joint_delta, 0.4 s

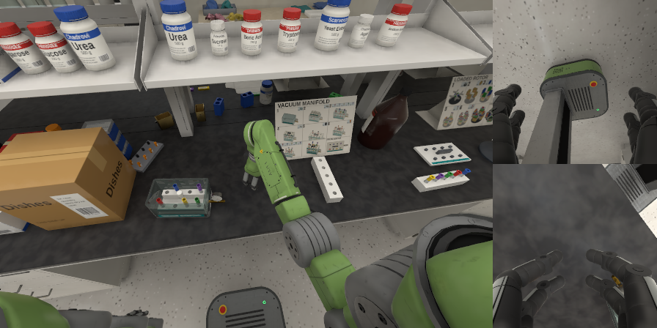R joints -12 -11 85 33 130 135 4, 514 -104 1052, 0 0 -100, -74 67 0, 27, tips 18 -22 146, 18 21 146, -18 21 146, -18 -21 146. L joints 83 6 -9 69 147 99 -128, 98 436 694, -7 -28 -96, 97 -26 0, 126, tips 18 74 147, 18 -74 147, -18 -74 147, -18 74 147. Torso joints 844. Base. Head -8 51. Camera 107 -7 1684, 62 -9 -78, -14 -99 0

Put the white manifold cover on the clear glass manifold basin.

R500499500500500500500501t500500500i500500500m500500500r500500500 L500500500501500500500500r500500500 B510414498
